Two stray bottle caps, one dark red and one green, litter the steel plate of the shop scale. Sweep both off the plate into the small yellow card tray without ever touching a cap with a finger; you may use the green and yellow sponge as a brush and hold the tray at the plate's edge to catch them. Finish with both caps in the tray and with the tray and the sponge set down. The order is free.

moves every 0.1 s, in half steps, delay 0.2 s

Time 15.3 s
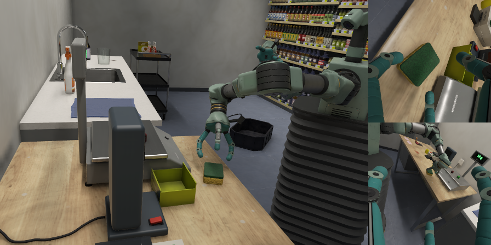C520 R609548627470519407405507532142t500418647i571541647m429541647e668593680 L538614477494569428494428431094t500556647i548473647m453473646e572542463

L502526494t500500499i497501500m503502500
Lt500496500i492504500m508504500
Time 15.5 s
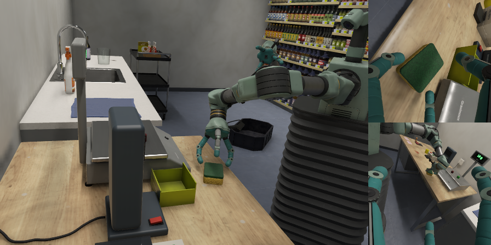C520 R609548626470519407405507532142t500418647i571541647m429541647e668593680 L538617476494569428494428431092t500555647i546473647m454473646e572545463

Lt500499500i498501500m502501500
Lt500499500i502499500m498499500
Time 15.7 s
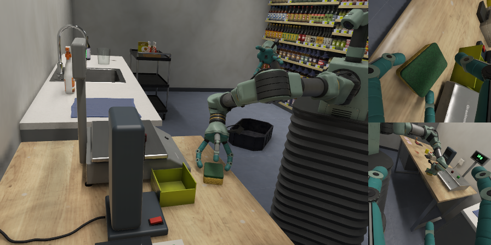C520 R609548627470519407405507532142t500418647i571541647m429541647e668593680 L538620475494569428494428431089t500555646i545474647m455474646e572546463

L503496499
hold
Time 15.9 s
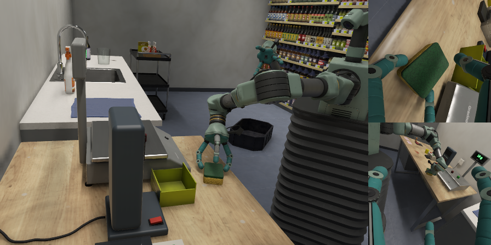C520 R609548627470519407405507532142t500418647i571541647m429541647e668593680 L538620476494569428494428431084t500553647i542476647m458476646e572546463

Li502499500
hold
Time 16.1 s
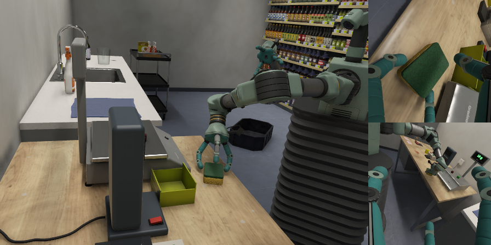C520 R609548627470519407405507532142t500418647i571541647m429541647e668593680 L538620475494569428494428431089t500553646i545474647m455474646e572546463

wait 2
L503498499t500491500i493505500m507504500
L503500499t500488500i490506500m511506500
Lt500488500i490506500
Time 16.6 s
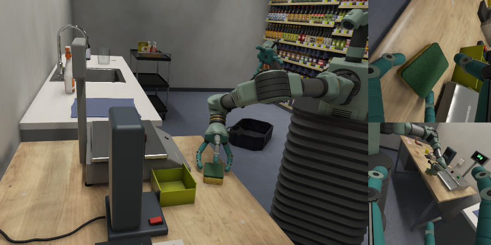C520 R609548627470519407405507532142t500418647i571541647m429541647e668593680 L538620475494569428494428431089t500553646i546473647m455474646e572546463

Lt500488500i490506500m510506500
Lt500488500i489506500m510506500
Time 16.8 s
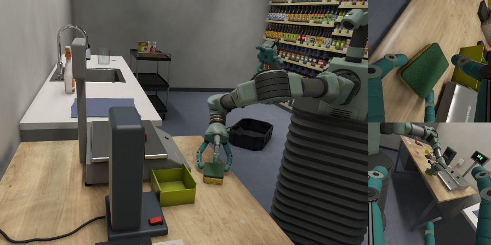C520 R609548627470519407405507532142t500418647i571541647m429541647e668593680 L538620475494569428494428431073t500544646i539478647m462478646e572546463

Lt500488500i489505500m511506500
Lt500495500i488505500m511505500
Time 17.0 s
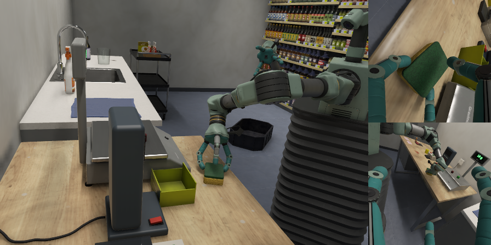C520 R609548627470519407405507532142t500418647i571541647m429541647e668593680 L538620475494569428494428431063t500537646i536480647m465481647e572546463

Lt500496500i493502499m507502499
hold
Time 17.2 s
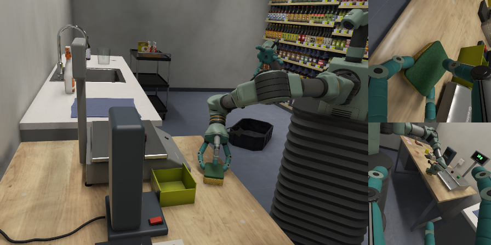C520 R609548627470519407405507532142t500418647i571541647m429541647e668593680 L538620475494569428494428431051t500529646i532483648m468484648e572546463

Lt500494499i490504497m510503497
Lt500499499i494502498m506501498
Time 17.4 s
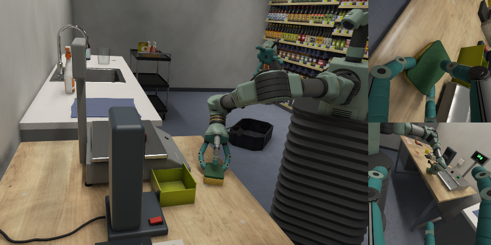C520 R609548627470519407405507532142t500418647i571541647m429541647e668593680 L538620475494569428494428431049t500528646i531484648m469484648e572546463

L502496501500502500500t500496499i488505497m511504497
L502482501500510500500t500499500i494501499m506501499
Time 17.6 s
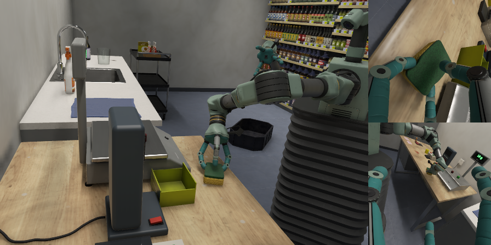C520 R609548627470519407405507532142t500418647i571541647m429541647e668593680 L538620475494569428494428431045t500525646i530485647m471485647e572546463

L499466502503520499500t500494499i489504497m511504497
L495444502503530499500t500501501i497500500m503499500
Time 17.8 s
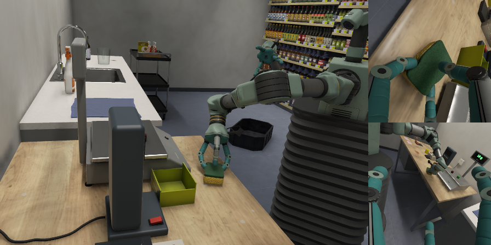C520 R609548627470519407405507532142t500418647i571541647m429541647e668593680 L538620475493569428493428431042t500524645i528486647m471486647e572546463

L492432503503538497500t500498500i491503498m509503498
L490426505501542496500t500505501i495500500m505500500
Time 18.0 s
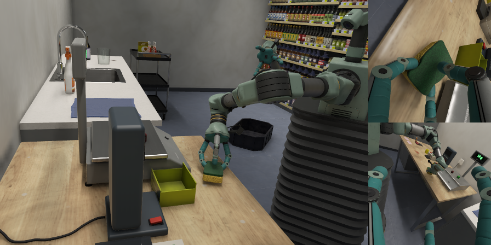C520 R608548627470519407405507532142t500418647i571541647m429541647e668593680 L538617476489570429489429431040t500522645i528486647m472486647e574544460

L488426504501544496500i493500499m507501499
L483430506501544496500t500504501i493500499m507501499
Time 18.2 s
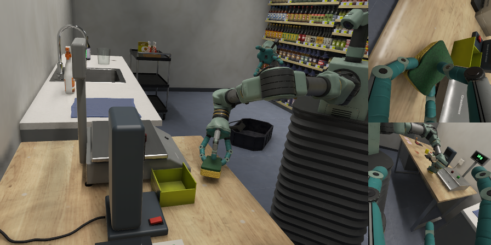C520 R609548627470519407405507532142t500418647i571541647m429541647e668593680 L536612476482571432480429432041t500522646i528487647m472486647e577540457

L480434507503544497500i491500498m509501498
L476438508503544497500i491501498m510501498
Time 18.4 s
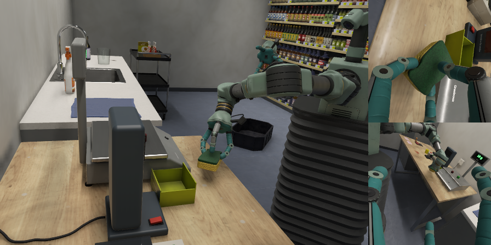C520 R609548627470519407405507532142t500418647i571541647m429541647e668593680 L535606476474571435471430435044t500526646i529486648m471486647e580538454

L471442508503544499500i490501498m510501498
L468446509503544499500i490502498m510501498
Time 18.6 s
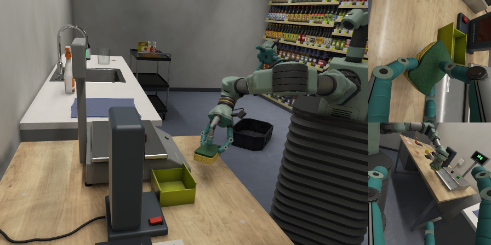C520 R609548627470519407405507532142t500418647i571541647m429541647e668593680 L533600477466573440461431439044t500527647i528485648m472486647e583537451

L465450512503544497500i489502497m510502498
L461456512503544497500i489502497m511502498
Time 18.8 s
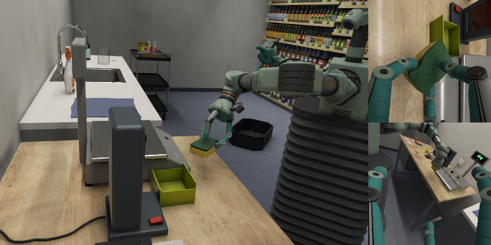C520 R609548627470519407405507532142t500418647i571541647m429541647e668593680 L530596478459573446453432444042t500527647i527485648m473486647e585536448

L456460513503544497500
L452464513503546499500i489502497m511501497
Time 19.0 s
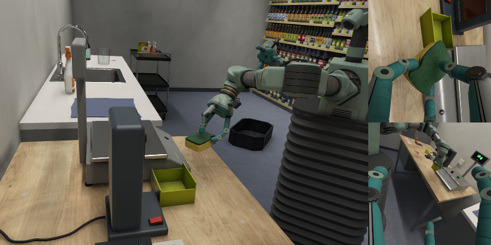C520 R609548627470519407405507532142t500418647i571541647m429541647e668593680 L526592479453574452445433450041t500527647i526486647m474486647e588537446

L449466514503546499500
L445472515503544499500
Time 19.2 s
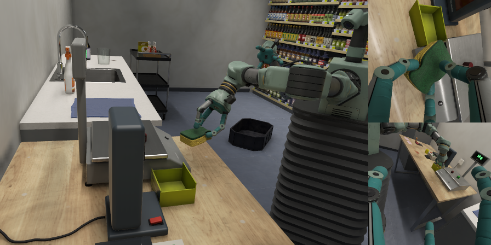C520 R609548627470519407405507532142t500418647i571541647m429541647e668593680 L522589481448575459438434457040t500527647i525486647m475487648e589538444

L442476516503544497500i489501496m510502496
L437482518503544497500
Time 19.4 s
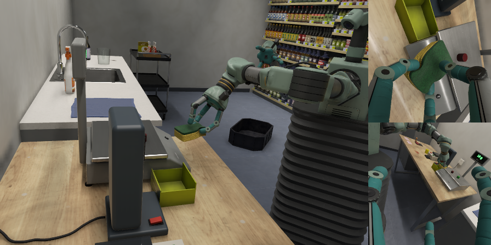C520 R609548627470519407405507532142t500418647i571541647m429541647e668593680 L517586482444576468433435465039t500527647i525487647m476486647e590539443

L434484519503544497500
L434488521503544497500
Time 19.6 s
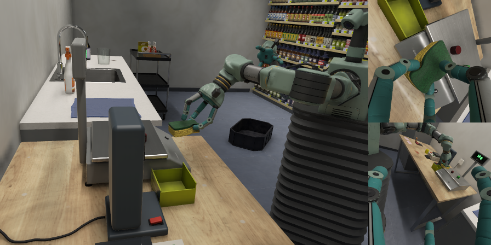C520 R609548626470519407405507532142t500418647i571541647m429541647e668593680 L512585484441577476428436474038t500527647i524487647m477486647e590540443

L434488519503544499500
L446490517503536499500
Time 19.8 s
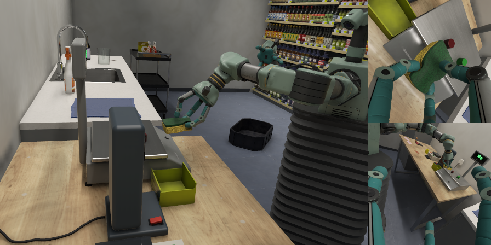C520 R609548626470519407405507532142t500418647i571541647m429541647e668593680 L504583486439578486423438485037t500527647i523487646m477487647e589539443

L459492512503528499500
L477492508
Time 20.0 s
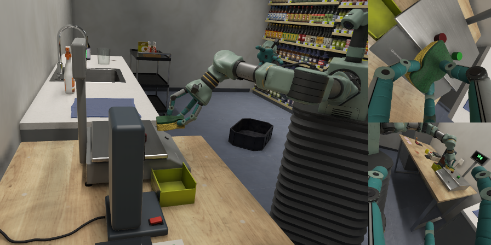C520 R608548627470519407405507532142t500418647i571541647m429541647e668593680 L498583488438579495422438494037t500527647i523487646m477487646e588539445

Lm508501497
L501496503499502502500
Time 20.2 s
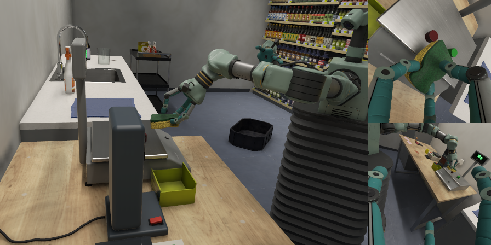C520 R608548626470519407405507532142t500418647i571541647m429541647e668593680 L496583489439579498421439498037t500527647i523487646m477487646e587539446

hold
hold
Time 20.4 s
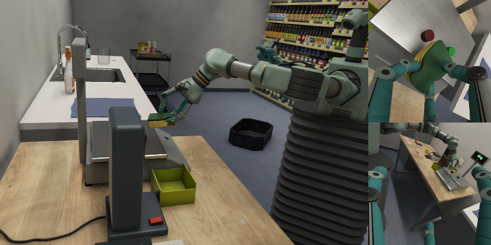C520 R609548627470519407405507532142t500418647i571541647m429541647e668593680 L495583489439579499421439499037t500527647i523487646m477487646e587538446

hold
L483506510500502500500
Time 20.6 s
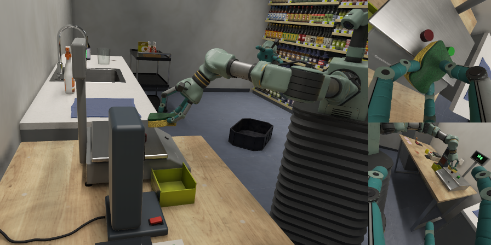C520 R609548626470519407405507532142t500418647i571541647m429541647e668593680 L495583489438579499421438500038t500527647i523487646m477486646e587539446

L463518518500504500500i491500498
L455540521
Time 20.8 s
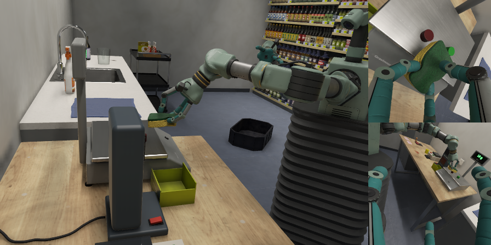C520 R609548626470519407405507532142t500418647i571541647m429541647e668593680 L495583489438579500421438500038t500527647i523487646m476486646e587539446

L466556515
L481554499
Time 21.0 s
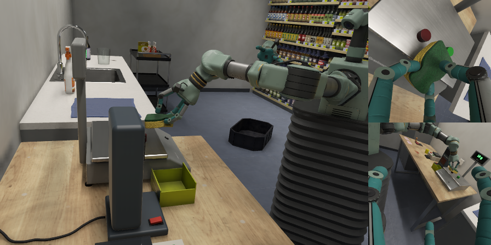C520 R609548626470519407405507532142t500418647i571541647m429541647e668593680 L490586491438579500421438501038t500527647i523486647m477486646e584538449

L491540486502496501500i491501497
L494520483502486501500
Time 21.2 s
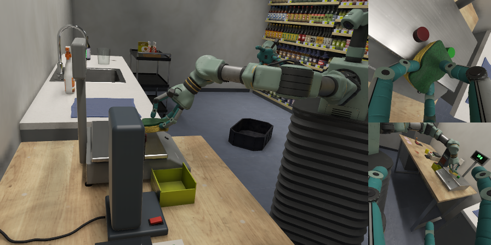C520 R608548627470519407405507532142t500418647i571541647m429541647e668593680 L487592492439579500421439501038t500527647i523486647m477486646e582539451

L494506489500474500500i491502497m509501498
L490498494499464502500
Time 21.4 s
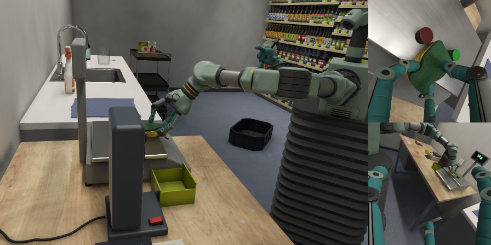C520 R609548626470519407405507532142t500418647i571541647m429541647e668593680 L487594490439579499421439499038t500527647i523486647m477486646e582540451

L488496493499458502500
L488498487500454500500
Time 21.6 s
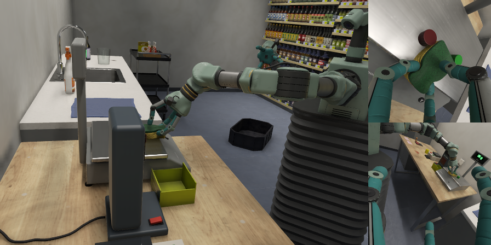C520 R609548626470519407405507532142t500418647i571541647m429541647e668593680 L486595489439579493422438491038t500527647i523486647m476486647e580540453

L491498484500454500500
L494496478500454500500
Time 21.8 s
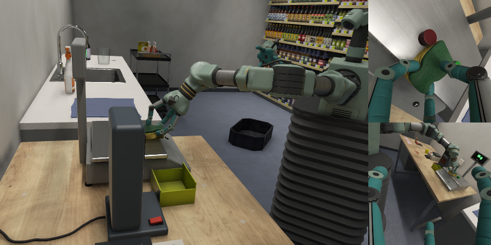C520 R608548627470519407405507532142t500418647i571541647m429541647e668593680 L484595488441579483424438478038t500527647i523486647m476486647e578539456

L498494473500456500500m509502497
L503496465500456500500i491502497
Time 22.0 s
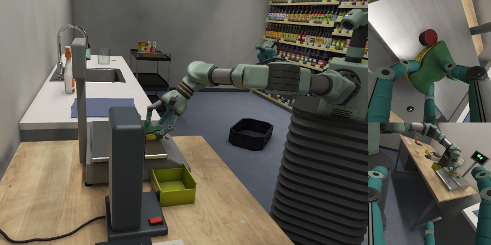C520 R609548627470519407405507532142t500418647i571541647m429541647e668593680 L483595486443579477427438470038t500527647i523486647m476486647e575538460

L510496459498456499500
L516498453498458499500
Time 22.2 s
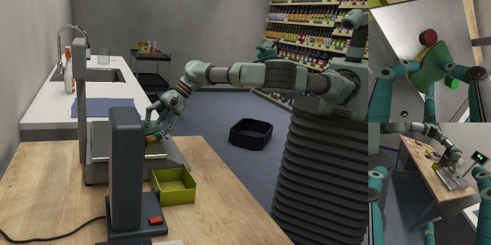C520 R609548627470519407405507532142t500418647i571541647m429541647e668593680 L483595483446579470431439461038t500527647i523486647m476486647e574537462

L523496453498462499500
L526496455500470500500m510501497
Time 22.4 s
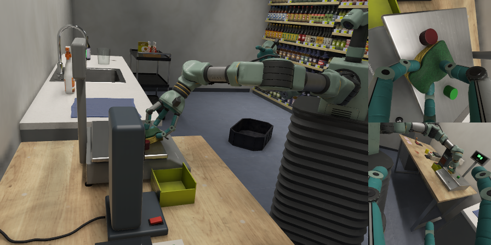C520 R609548627470519407405507532142t500418647i571541647m429541647e668593680 L485595478452579462438439451038t500527647i523487647m476487647e573537464

L528496462500478500500
L529496464500484500500
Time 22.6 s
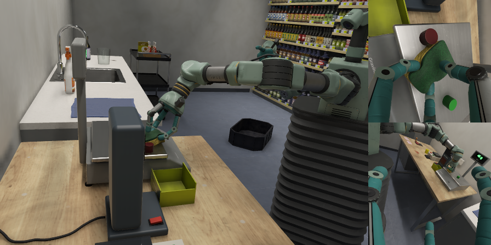C520 R609548627470519407405507532142t500418647i571541647m429541647e668593680 L486595475455579458442439446038t500527647i523487647m476487647e573536464

L530496469499486502500
L529496470500488500500
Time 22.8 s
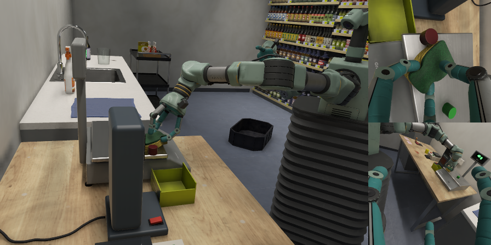C520 R609548626470519407405507532142t500418647i571541647m429541647e668593680 L488595471457579456445439443038t500527647i523487647m476486647e574537462

L527496474500490500500
L519496484
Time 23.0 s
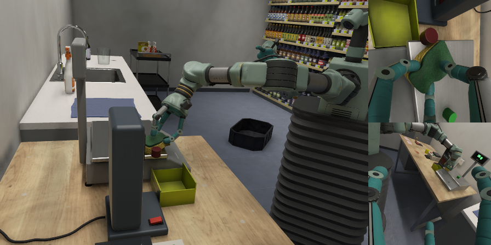C520 R609548626470519407405507532142t500418647i571541647m429541647e668593680 L491595469459579454448438441038t500527647i523487647m476486647e576537460

L512496492500496500500
hold
